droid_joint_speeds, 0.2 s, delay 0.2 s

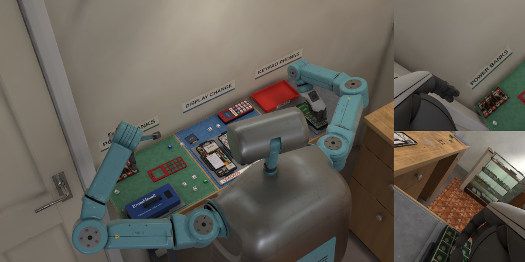R joints 97 63 -105 72 100 -114 -164, 387 -506 26, -6 -8 -99, -99 9 5, 0, tips 17 35 106, 19 56 108, 6 45 63. L joints 121 69 -67 123 91 -101 52, 413 299 324, 0 0 -100, -100 0 0, 96, tips 15 12 123, 21 -106 124, 4 -106 125. Torso joints 283. Base. Camera -590 612 1551, 58 -33 -74, -53 -84 -4

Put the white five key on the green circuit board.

[-0.02, -0.01, 0.00, -0.01, 0.00, 0.01, -0.01, 1.00, 0.000, 0.000, 0.000, 0.000, 0.000, 0.000, 0.000, 0.000, 0.000, 0.00, 0.00, 0.00, 0.00, 0.00, 0.00, 0.00, 0.00, 0.000, 0.000, 0.000, 0.000, 0.000, 0.000, 0.000, 0.000, 0.000, 0.000, 0.000, 0.000, 0.00]
